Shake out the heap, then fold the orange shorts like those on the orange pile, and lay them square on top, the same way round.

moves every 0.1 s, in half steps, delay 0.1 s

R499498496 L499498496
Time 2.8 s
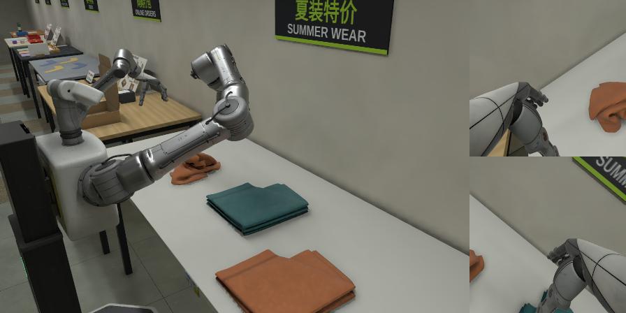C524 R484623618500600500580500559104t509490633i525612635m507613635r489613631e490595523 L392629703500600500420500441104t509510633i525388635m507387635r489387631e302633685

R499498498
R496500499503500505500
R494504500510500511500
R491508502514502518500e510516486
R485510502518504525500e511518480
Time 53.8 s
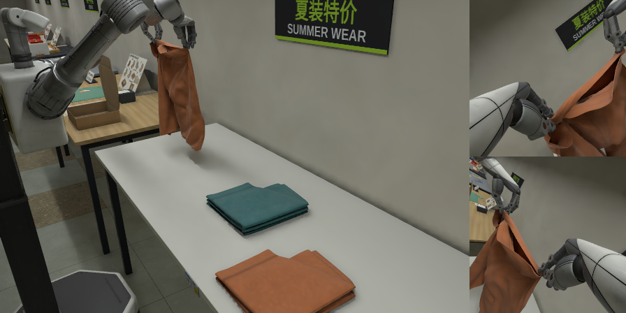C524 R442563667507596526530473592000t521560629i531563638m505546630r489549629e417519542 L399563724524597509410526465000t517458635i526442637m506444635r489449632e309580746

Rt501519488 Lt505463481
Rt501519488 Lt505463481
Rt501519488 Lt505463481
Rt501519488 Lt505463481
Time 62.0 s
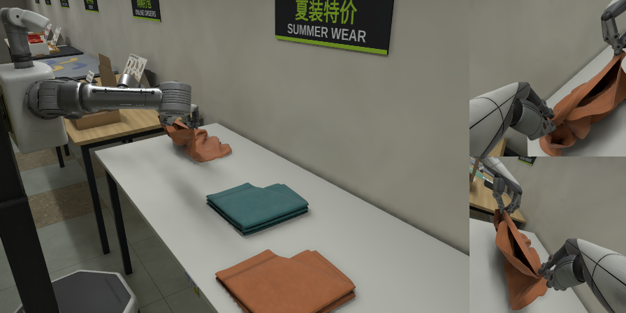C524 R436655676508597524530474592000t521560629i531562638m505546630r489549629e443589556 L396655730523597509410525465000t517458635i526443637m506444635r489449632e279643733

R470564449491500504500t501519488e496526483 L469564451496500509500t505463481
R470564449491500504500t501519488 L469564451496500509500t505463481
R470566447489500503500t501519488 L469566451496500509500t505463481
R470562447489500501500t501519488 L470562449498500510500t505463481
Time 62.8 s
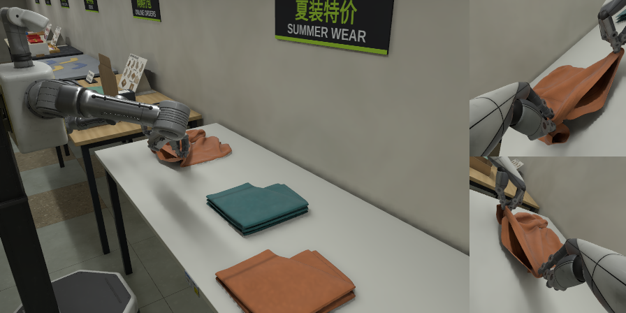C524 R424681655504599512532487594000t521560629i531563638m505546630r489549629e440602546 L383681710511599504408512463000t517458635i526443637m506444635r489449632e272657721

R465542433491500502500t501519488 L464542437499502506500t505463481e485524471
R466536430493500502500t501519488 L463536433499500506500t505463481e485524469
R467530434493500502500t501519488 L467530436499500506500t505463481
R480520458t501519488 L479518460t505463481
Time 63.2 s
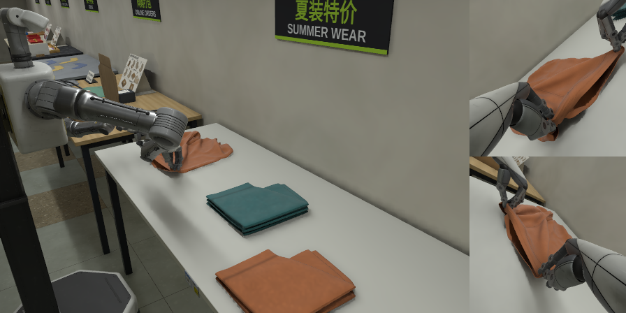C524 R416690641502600507532493595000t521560629i531563638m505546630r489549629e437607537 L376690695507600503407507463000t517458635i526443637m506444635r489449632e268664712

Rt501519488 L491508485t505463481
R499502496t501519488 Lt505463481
Rt501519488 Lt505463481
Rt501519488 Lt505463481
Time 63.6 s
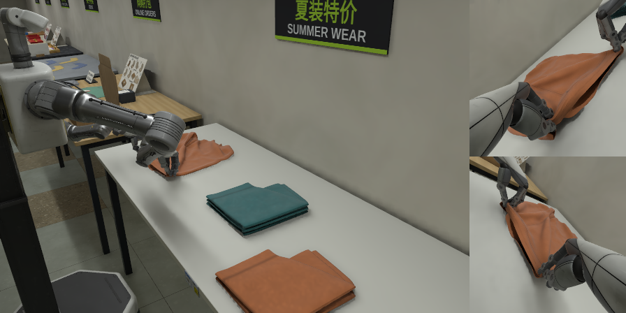C524 R414692637501600505532494595000t521560629i531563638m505546630r489549629e437607535 L374692692506600503407506463000t517458635i526443637m506444635r489449632e267665711

Rt501519488 L494500499500500502500t505463481
Rt501519488 L496500499t505463481i493525488
Rt501519488 Lt502475489i496514494m500503498r499492501
Rt501519488 Lt498503498i499491500m501484501r499479502
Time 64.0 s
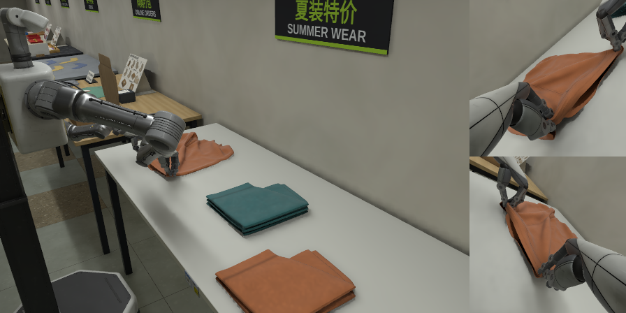C524 R414692637501600505532495595000t521560629i531563638m505546630r489549629e437607535 L374692692505600502407505463000t517458635i526443637m506444635r489449632e268665712

Rt501519488 Lt495526500i501473499m500470501r500470500
Rt501519488 Lt495533500i500475499m500475500r500470499
Rt501519488 Lt495530499i499479498m500484499r500483498
Rt501519488 Lt498512499m500494499r500493499
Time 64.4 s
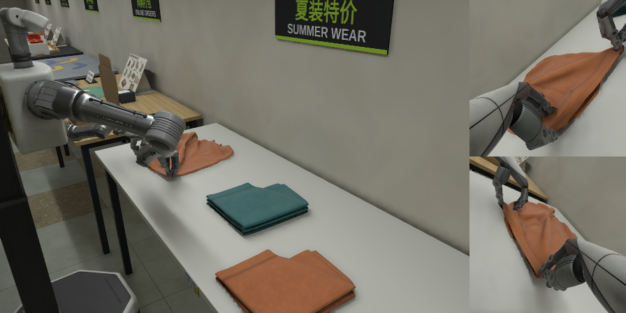C524 R415692637501600505532495595000t521560629i531562638m505546630r489549629e437607535 L374692692505600502407505463051t513483634i526417636m507416636r488414632e268665712

Rt501519488 Lt500501500i499497500
Rt501519488 Lt501496500
Rt501519488 Lt501496500
Rt501519488
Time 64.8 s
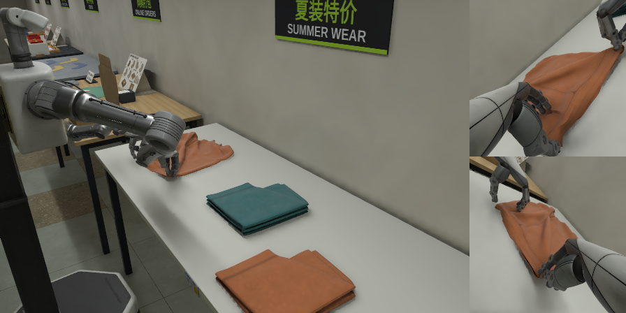C524 R415692637501600505532495595000t521560629i531562638m505546630r489549629e437607535 L374692692505600502407505463060t512487634i525412636m507412635r488411631e268665712

Rt501519488
Rt501519488
Rt501519488
Rt501519488
Rt501519488
Rt501519488 L498496500
Rt501519488 L496480501500502498500
Rt501519488 L491460502500506498500
Rt501519488 L490450506500508500500
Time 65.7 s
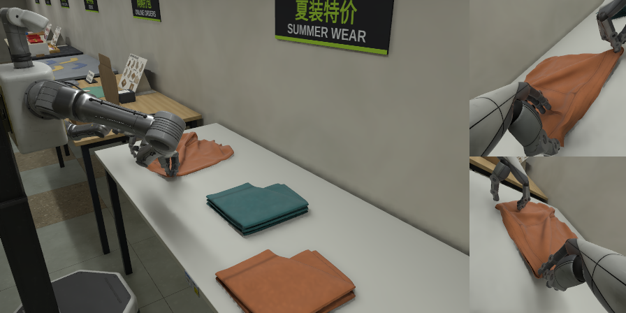C524 R415692637501600505532495595000t521560629i531562638m505546630r489549629e437607535 L374689692505600502407506464059t513487634i525412636m507412635r488411631e268664712

Rt501519488 L490450508500508502500
Rt501519488 L489454512500508500500
Rt501519488 L486456513500512500500
Rt501519488 L483456518498514500500
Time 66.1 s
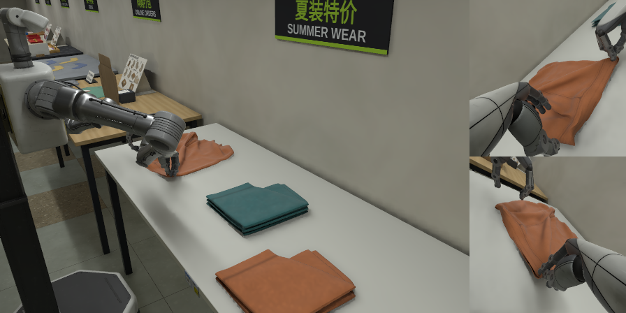C524 R415692637501600505532495595000t521560629i531562638m505546630r489549629e437607535 L372679694505600502405506471059t513487634i525412636m507412635r488411631e268660718

Rt501519488 L482458522498514500500
Rt501519488 L481460526500514500500
Rt501519488 L478462529500514500500
Rt501519488 L475466533500514500500e467442541
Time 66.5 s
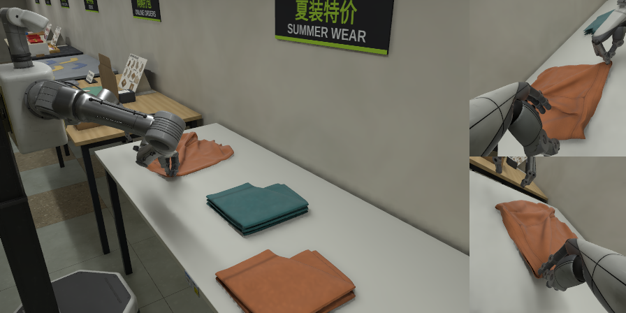C524 R414692637501600505532495595000t521560629i531562638m505546630r489549629e437607535 L368671699505600501402506481059t513487634i525412636m507412635r488411631e264652725

Rt501519488 L475468535500514500500e463440538
Rt501519488 L483478525500510500500
Rt501519488
Rt501519488
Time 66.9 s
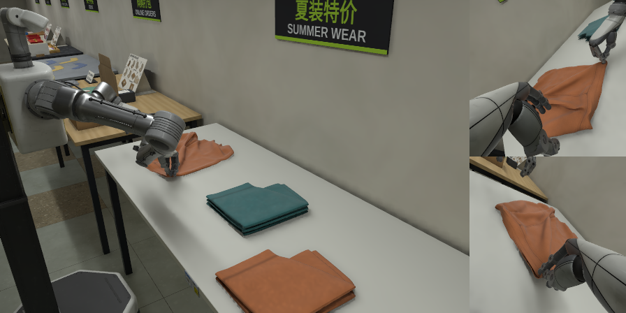C524 R414692637501600505532495595000t521560629i531562638m505546630r489549629e437607535 L364666705506600501401506489059t513487634i525412636m507412635r488411631e257641732

Rt501519488
Rt501519488
Rt501519488
Rt501519488 L498506493500502500500t500497500i500503499m500503500r500503500
Rt501519488 L500522485500508500500t501495500i500505499m500505500r500505500
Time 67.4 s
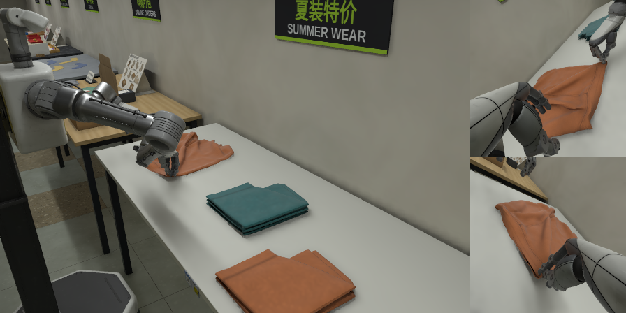C524 R414692637501600505532495595000t521560629i531562638m505546630r489549629e437607535 L364666705505600501401505490057t513486634i525413635m507412635r488412632e257641732

Rt501519488 L502534478500512500500i500505500m500505500r500505500
Rt501519488 L502538478500514500500t501496500i500504500m500505500r500505500
Rt501519488 L503538480500514500500t501496500i500503500
Rt501519488 L503540482500514500500t500493500i500503500
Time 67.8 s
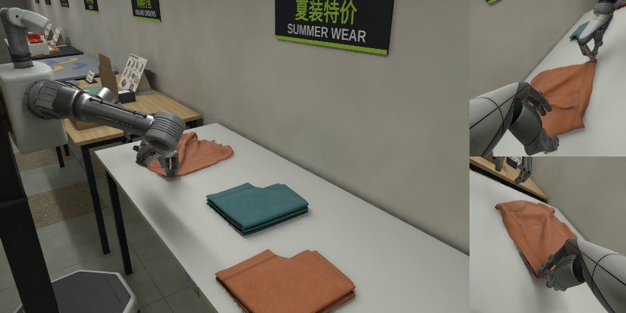C524 R414692637501600505532495595000t521560629i531562638m505546630r489549629e437607535 L365674700505600500400505499046t514480634i525419635m506419635r488418632e256644730

Rt501519488 L502540484500514500500t500501500i500500501
Rt501519488 L503540486500514498500t499500500i500501500
Rt501519488 L505540489500512498500
Rt501519488 L504542491498510500500
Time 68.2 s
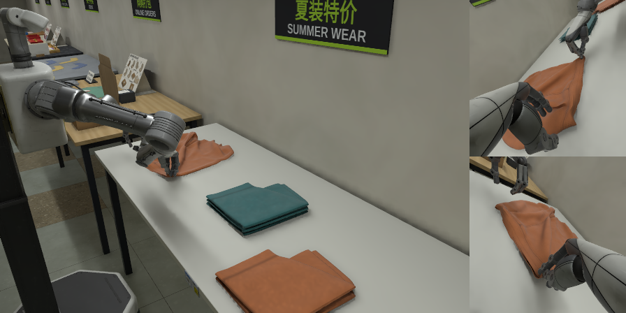C524 R414692637501600505532495595000t521560629i531562638m505546630r489549629e437607535 L366683698505600500401505509043t514479634i525420635m506419635r488419632e256647728

Rt501519488 L504542493498508500500
Rt501519488 L503544495500506500500i500499500
Rt501519488 L501542496500504500500
Rt501519488 L500542498
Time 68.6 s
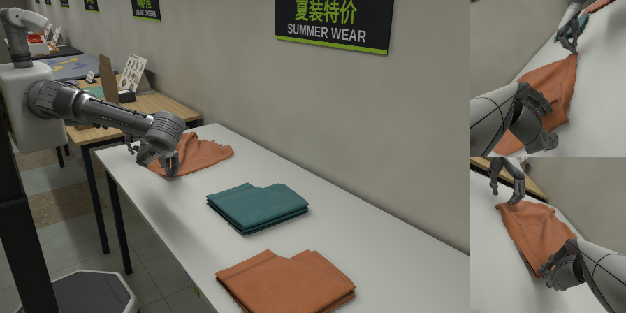C524 R414692637501600505532495595000t521560629i531562638m505546630r489549629e437607535 L367693696505600499401505514043t514479634i525420635m506419635r488419632e255649725

Rt501519488 L498534500500502498500
Rt501519488 L498518500
Rt501519488
Rt501519488
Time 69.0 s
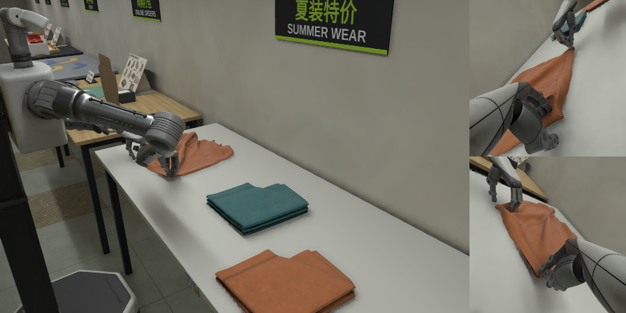C524 R414692637501600505532495595000t521560629i531562638m505546630r489549629e437607535 L367697697506600499401506515043t514479634i525420635m506419635r488419632e255651724

Rt501519488
Rt501519488 Lt500498500i500502500m500503500r500504500
Rt501519488 Lt501496500i500504500m500504500r500505500
Rt501519488 Lm500504500r500505500
Rt501519488 Lt500497500i500504500m500504500r500505500
Rt501519488 Lt500497500i500504500m500504500r500505500
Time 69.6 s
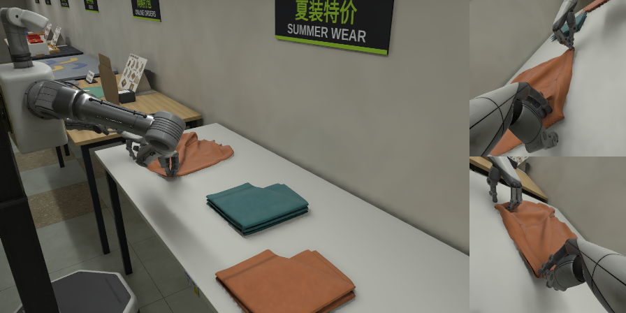C524 R414692637501600505532495595000t521560629i531562638m505546630r489549629e437607535 L367697697506600499401506515037t514476634i525422635m506423635r489424632e255651724

Rt501519488 Li500504500m500504500r500506500
Rt501519488 Lt500497500i500504500m500504500r500506500
Rt501519488 Lt500497500i500504500m500504500r500506500
Rt501519488 Lt500497500i500504500m500504500r500506500
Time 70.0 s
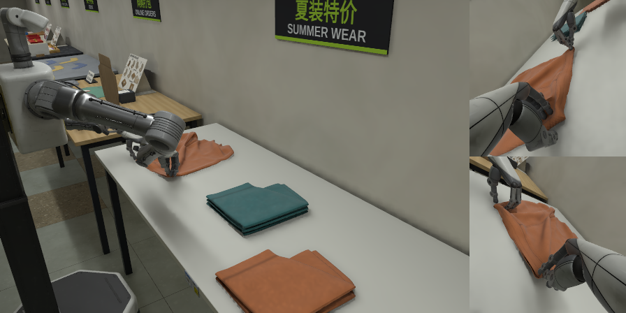C524 R414692637501600505532495595000t521560629i531562638m505546630r489549629e437607535 L367697696506600499401506515029t515473634i525427635m506428635r489431632e255651724

Rt501519488 Lt501497500i500504500m500504500r500506500
Rt501519488 Lt501497500i500504500m500504500r500506500
Rt501519488 Lt501496500i500504500r500506500
Rt501519488 Li500504500m500504500r500506499
